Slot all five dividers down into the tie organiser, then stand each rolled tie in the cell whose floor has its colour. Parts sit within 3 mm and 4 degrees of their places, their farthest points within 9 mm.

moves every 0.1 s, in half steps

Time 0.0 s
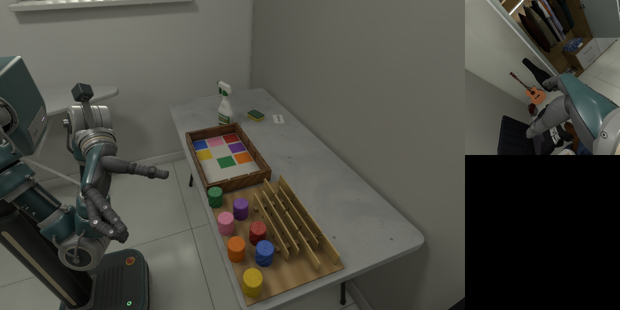C539 R464582321591526467463510408096t515488623i521606624m504606625r487607622l472604602e409645340

R497498502
hold
Ri501500500r500489501l500498501
Ri502500500m501500500r500458494l502476507
Ri502500500m502500500r502437467l506446496
Rm502500500r503449447l507439468
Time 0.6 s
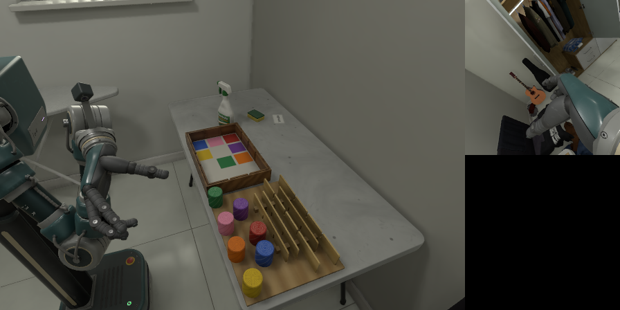C539 R464582321591526467463510408096t515488623i523605624m505606625r488563614l474577609e409645341

Rr502476456l505461455
Rr501496479l501489465
Rl500501483
Rr500500498
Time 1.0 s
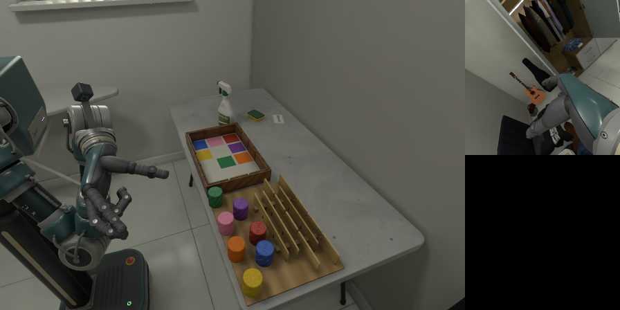C539 R464582321591526467463510408096t515488623i523606624m506606625r490539570l478539563e409645341

R497494502r500501496l501500497
R497480502e499482498
R497462502r500500498e499464498
R497446502r500500499e502450499
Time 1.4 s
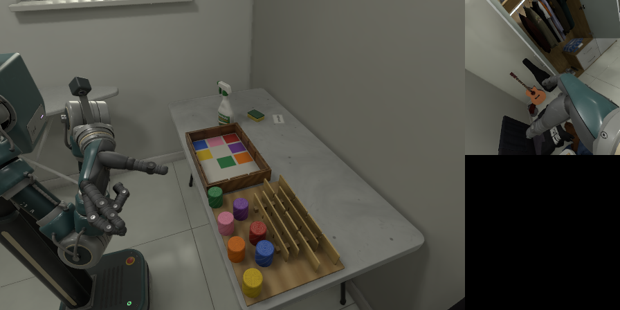C539 R464578321591526467463510408096t515488623i523606624m506606625r490540567l479539560e410642340

R497442502e508448502
R497446502e505452502
R498454501e497456499
R497466502e485464497
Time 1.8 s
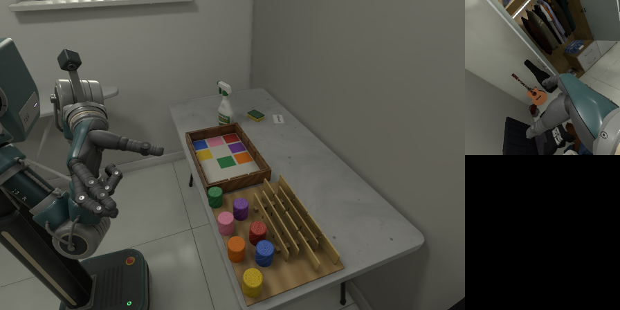C539 R464568321591526467463510408096t515488623i523606624m506606625r490540566l479539560e411631341

R497480502e482478496
Re489494497
hold
hold
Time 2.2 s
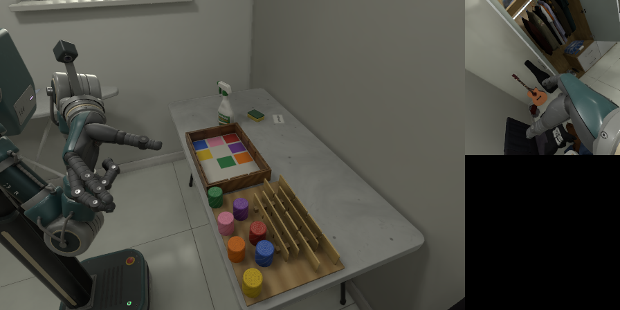C539 R464566321591526467463510408096t515488623i523606624m506606625r490540566l479539560e409629340

hold
hold
B502501502
B509504507
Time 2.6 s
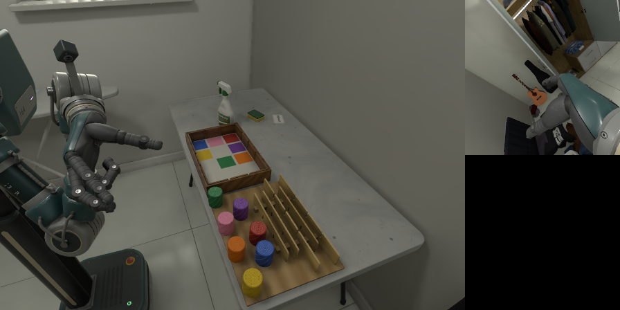C539 R464566321591526467464510407096t515488623i523606624m506606625r490540566l479539560e410629341

B519508516
B531514525
B540518533
B548522539
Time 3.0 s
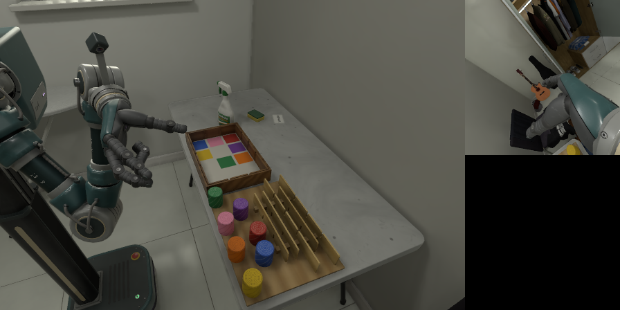C539 R476565336593526473469511405096t515488623i523606624m506606625r490540566l479539560e421629353

B552524543
B553526544
B552525543
B549523541
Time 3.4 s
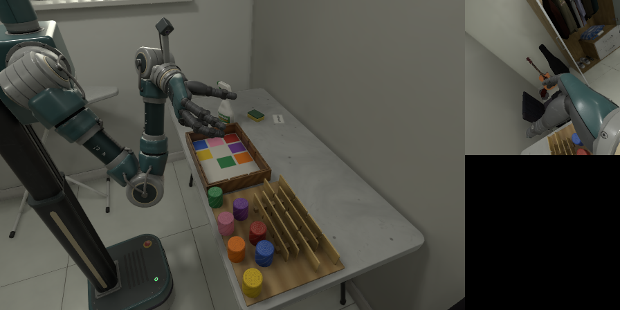C539 R500566370595526484481510402096t515488623i523606624m506606625r490540566l479539560e443629378

B543520536
B535516530
B525512521
B515506513
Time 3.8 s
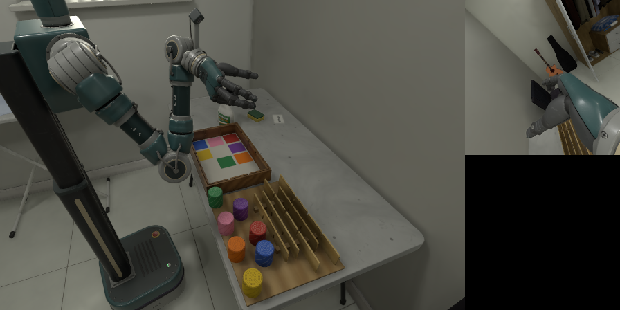C539 R514566395596526492489510401096t515488623i523606624m506606625r490540566l479539560e456629398

hold
hold
hold
hold
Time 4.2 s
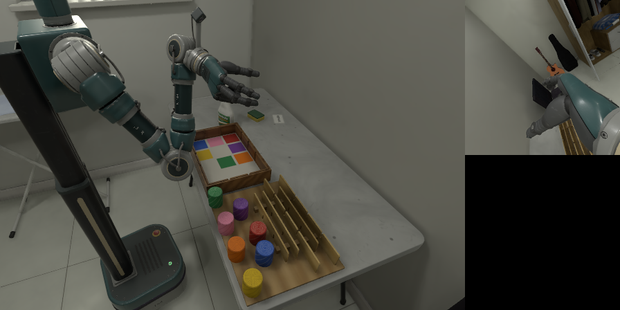C539 R515566396596526493490511401096t515488623i523606624m506606625r490540566l479539560e457629400

hold
hold
hold
hold
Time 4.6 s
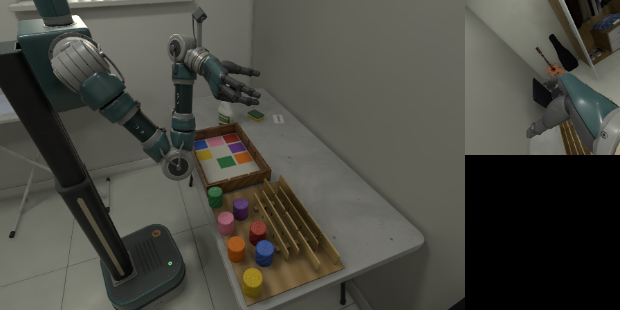C539 R515566397596526493490510401096t515488623i523606624m506606625r490540566l479539560e457629400

hold
R504502502497496502500t500505501i500492501m500495500e492506502
R513508506493492504500t500510501i500486501m500489500e483510507
R528518509488486507500t500511501i501486501m500488500e474518510
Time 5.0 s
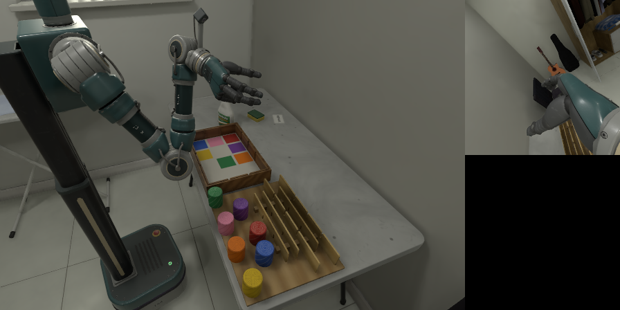C539 R517566397596527495493508401091t515493624i523597626m506601625r490540566l479539560e456629401

R539526512484480509500t500513500i501489500m500488500e466522510
R549534514479474512500t500512500i500489500m500488500e464522505
R555536515477470513500t500512500i500489500m500488500e471514482
R556538517476468514500t500513500i500489500m500488500
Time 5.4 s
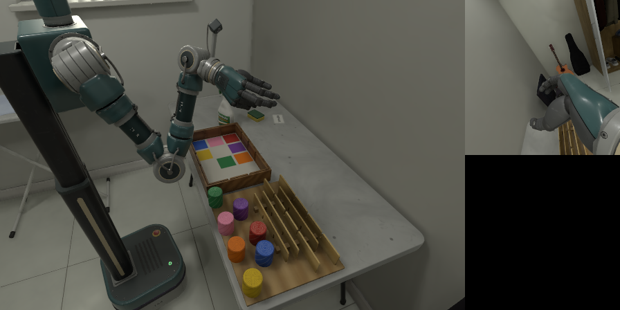C539 R526573400594535507509495401061t515508624i524582626m506585625r490540566l479539560e450633401

R556538517476468514500t500512500i500488500m500488500
R555540515476470514500t500510500i500488500m500488500
R553540516476470514500t500509500i500487500m500488500
R549542518476470514500t500509500i500488500m500488500e497492446
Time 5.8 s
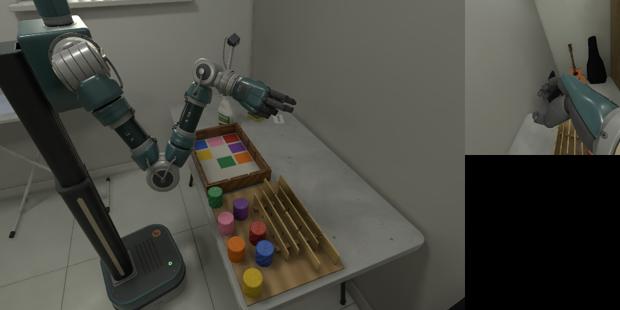C539 R538582404587546519531481407033t515521624i524568626m506571625r490540566l479539560e448633393

R548544519476468514500t500510500i500493500m500489500e498488444
R544546517476468514500t500510500i500496500m500494500e499486445
R541548516477468516500t500502499i500497499m500498499e501486449
R538550515477470516500t501511496i499492497m500493497r500500498l500500498e504484450
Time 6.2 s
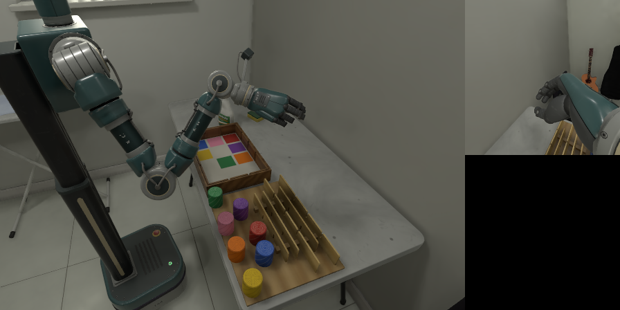C539 R547592408576558528552470420014t515532624i524560626m506561625r490540566l479539560e448631382

R536552514476470514500t500503500i500500499m500499500r500500499l500500499e504480450
R535554513476470514500t500508498i499497499m500497499l500500499e504478450
R531554510476470514500t501514495i499495498m500495497r500501498l500501498
R528554509477470513500t499497501i500502501m500502501r500500501l500500501
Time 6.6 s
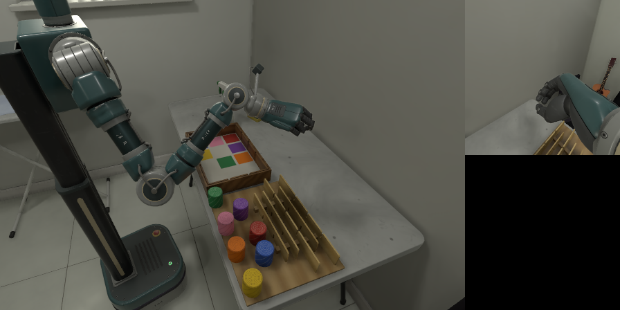C539 R555603410563571532570464438000t516541621i523555624m506556623r490540565l479539558e449627373

R527556510477468513500t500498501i500503501m500500501r500500501l500500501
R525558507477468516500t500498501i500502500m500501501r500500497l500500498
R523558503476470514500t500496502i501503501m500502501r500500501l500500501
R522558502476470514500
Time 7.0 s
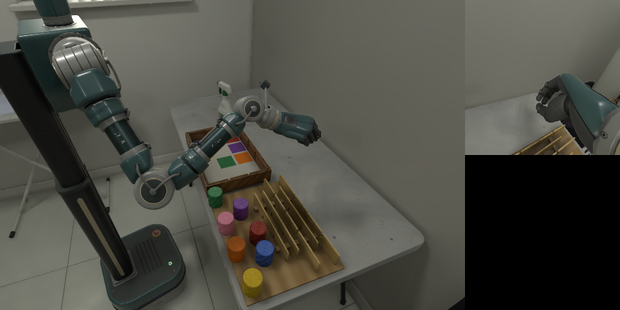C539 R560616412549582531585464461003t515539623i523557624m506557624r490540564l478539557e451621365

R519558501476470514500r500500502l500500502
R517556497476470514500r500500501e523456464
R514560497477468516500
R514560492477468516500
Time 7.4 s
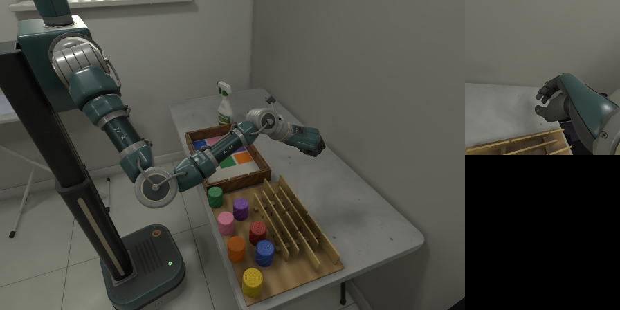C539 R564629411534591525594469486010t515534625i524560625m506559625r490540566l478539559e455613359

R513558490477470513500l501500500
R511556487477470513500
R510558485477470513500
R508560482476470514500
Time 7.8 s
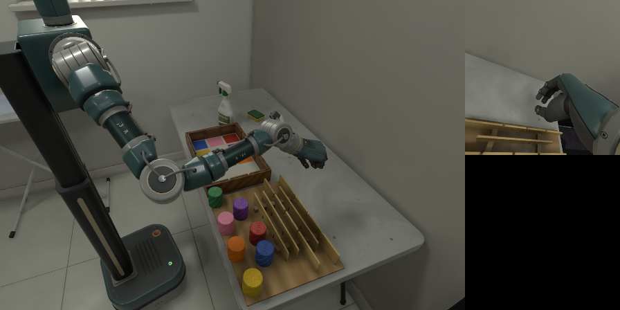C539 R566641408520597516597478511010t515534625i524560625m506559625r490540566l479539559e460607356

R506568483476470514500
R506572485481474511500
R503572489486480508500
R500558496491490505500
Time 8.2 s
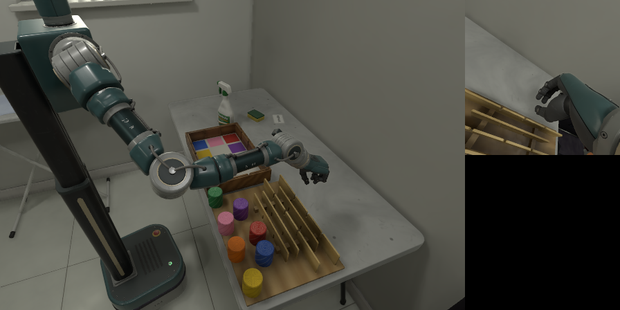C539 R568656405510599505595489531010t515534625i524560625m506559625r490540566l479539559e465605360

R497538499
R497518502
R496506500500500500500
hold
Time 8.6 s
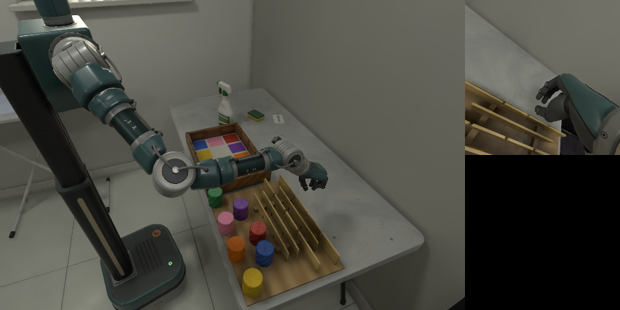C539 R568661404509600503594490532010t515534625i524560625m506559625r490540566l479539559e465607362

hold
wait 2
R496494500
R494494501
hold
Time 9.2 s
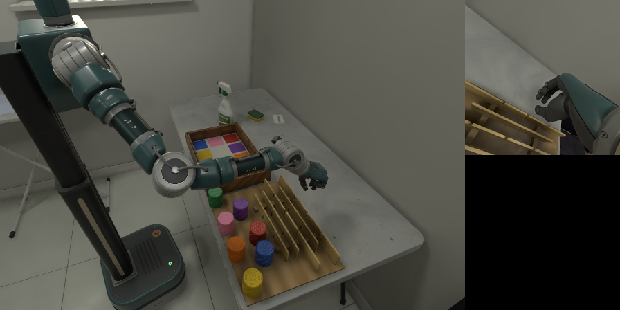C539 R568661404509600503594490532010t515534625i524560625m506559625r490540566l479539559e465607361

hold
hold
R497508499
R497522499
R499544498
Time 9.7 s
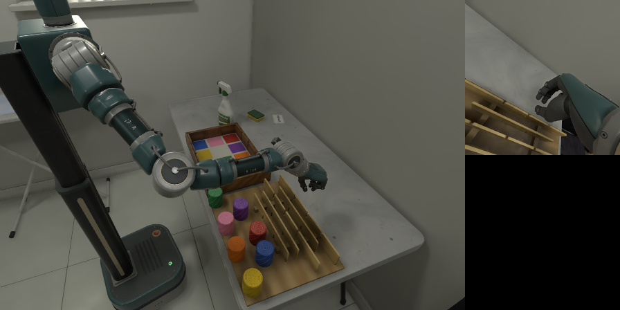C539 R568663404509600503594491532010t515534625i524560625m506559625r490540566l479539559e465607362

R502562499499498498500
R500574500
R499572498499498498500
R497552499
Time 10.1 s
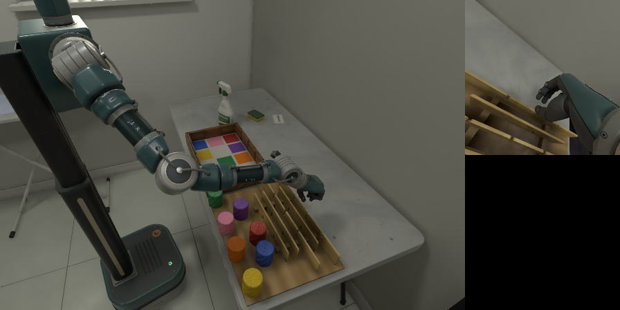C539 R568677404509600503594490533010t515534625i524560625m506559625r490540566l479539559e465611368

R497532499
R496514500
hold
R497498502
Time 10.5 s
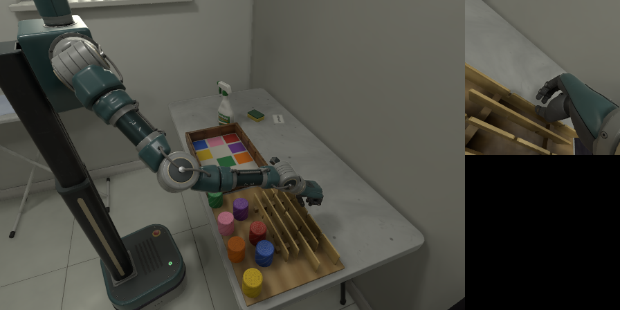C539 R569681403510599503594490533010t515534625i524560625m506559625r490540566l479539559e465613370

hold
hold
R496508500
R497518502502500499500
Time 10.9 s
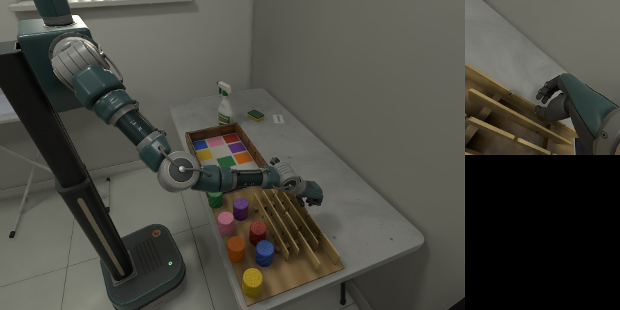C539 R569683403510599503594490533010t515534625i524560625m506559625r490540566l479539559e465613371

R497528502
R498528501
R497524502
R497518502
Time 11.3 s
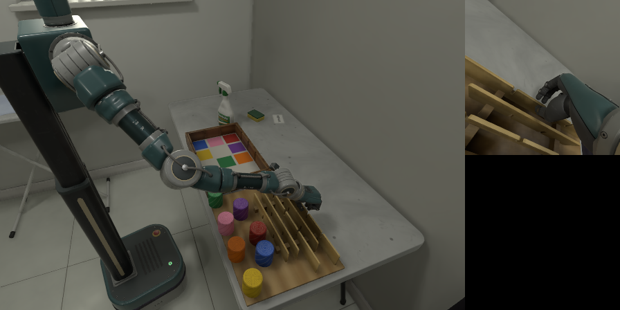C539 R569688404510599504594489533010t515534625i524560625m506559625r490540566l479539559e466614374

hold
R496502500
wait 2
R497498502t500506500i500495500m500495500
hold
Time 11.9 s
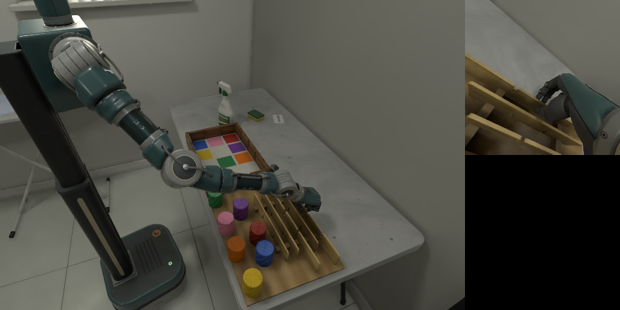C539 R569689404510599504594489533008t515535625i524559626m506558625r490540566l479539559e466615375

R497498502t500506500i499494500m500495500
Rt500501500i499494500m500500499
R496498500t500506498i499497499m500497499r500500499
Rt501512496i499496498m500495498r500500497l500500498
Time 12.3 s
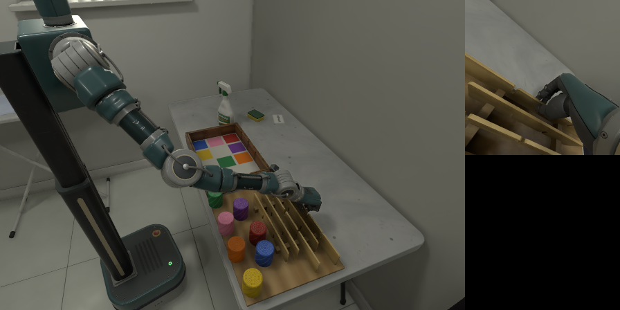C539 R569689404510599504594489533003t515537625i524554626m506556625r490540566l479539559e466615376

Rt502516494i499495497m500494497
Ri499494497r500500497l501500497
R497492502i498493497m499493497r500500497
R497486502t501514495r500500497l501500498
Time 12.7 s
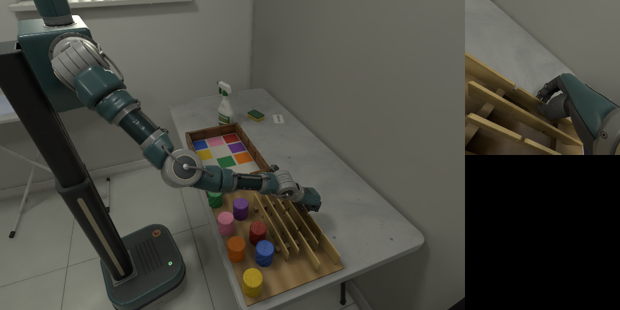C539 R569689404510599504594489533001t515540624i524555625m507555625r490540563l479539556e466615376

R497474502r500500497l500500498
R496462500
R496444500r500500497l500500498
R497432499
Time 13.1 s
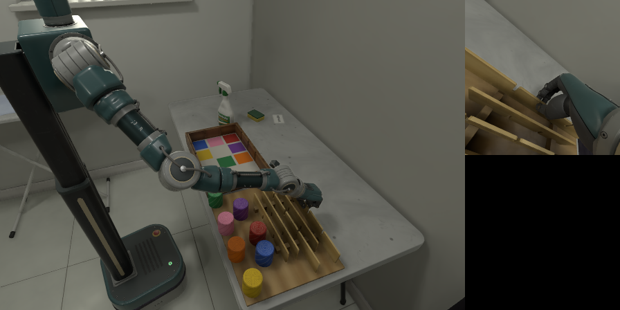C539 R569683404510599504594489533001t515540624i523555625m506555625r491540560l479540554e465613371

R497428502r500501498l500501498
R496434500
R498448501
R497466502r499501499l500501499
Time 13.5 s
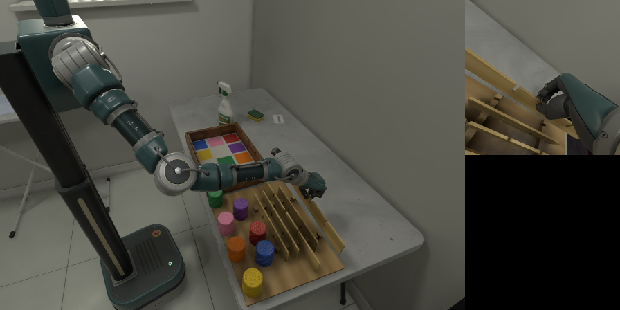C539 R569670403510599504594489533001t515540624i523555625m506555625r491540558l479541552e465610365

R497484502
R496494500
Rr500501499l500501499
hold
hold
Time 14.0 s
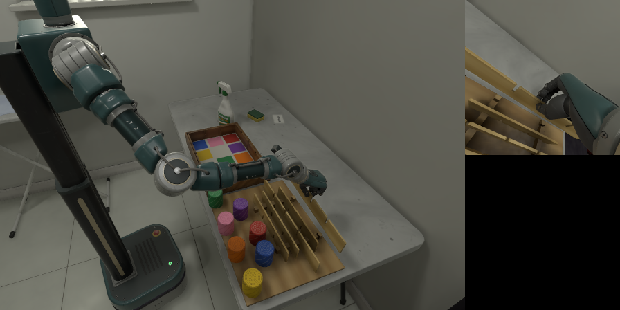C539 R569669404510599504594489533001t515540624i523555625m506555625r490542556l478542551e465609365

R491492505500496500500m500492496r500502499
R487486510500490500500
R477482520500480500500
R467484528500470500500
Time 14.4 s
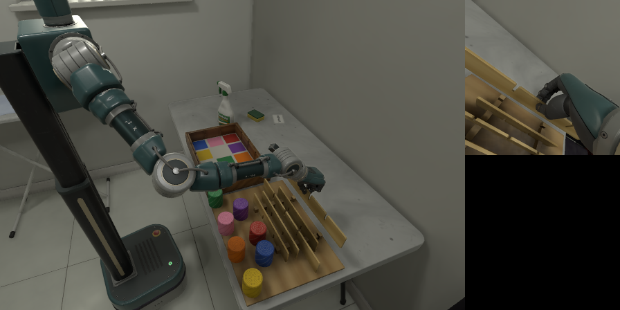C539 R566667406510599505590489542001t515539624i523555625m507555625r490543556l478542551e464608363

R461488536500462500500
R459490537499458498500
R457492538500458500500
R457492538500458500500
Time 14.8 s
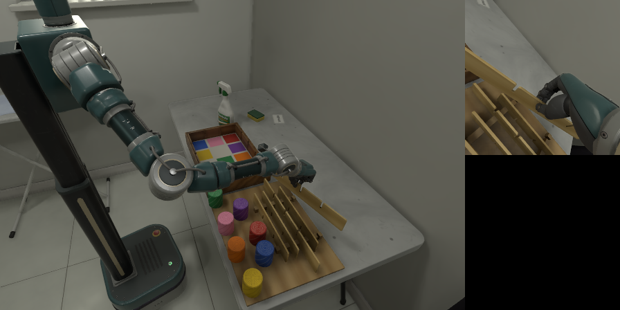C539 R559665412509599506577489563001t515539624i523555625m507555625r490543556l478542551e463607360

R458492540500458500500
R457494538500458500500
R458494540502458499500
R459494537502458499500
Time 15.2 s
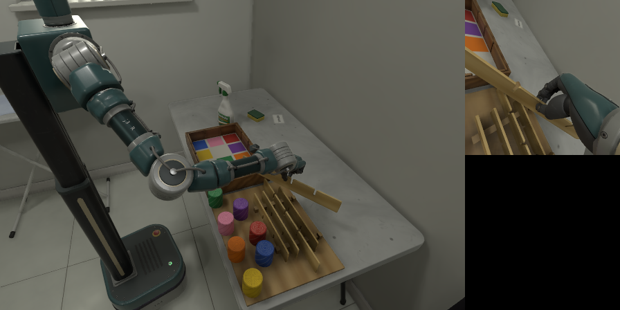C539 R550664421507599509553489584001t515539624i523555625m507555625r490543556l478542551e463607360

R459494537500458500500
R459496537500458500500
R457496538500458500500
R457496538500458500500
